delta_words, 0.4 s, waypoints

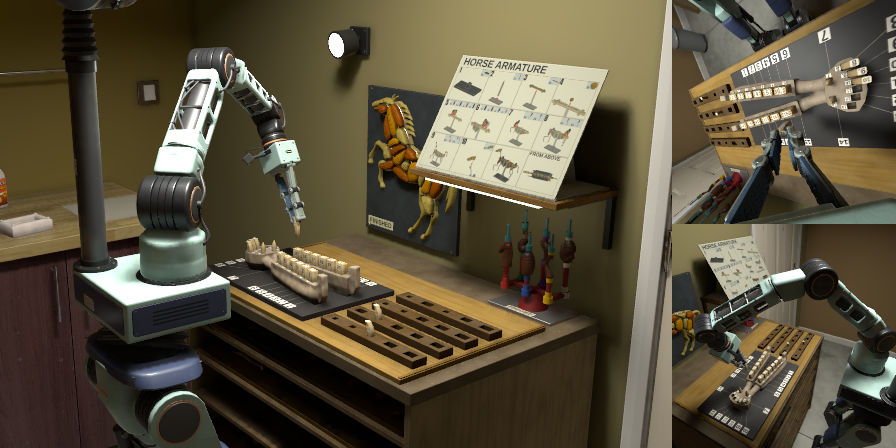R -96 587 2156, 30 88 -37, -54 48 69, 12. Base. Camera 767, 0 27 96, 100 -1 0

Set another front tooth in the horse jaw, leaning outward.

R left 78 down 11 away 60 tipaway 0 close 12 B500500500
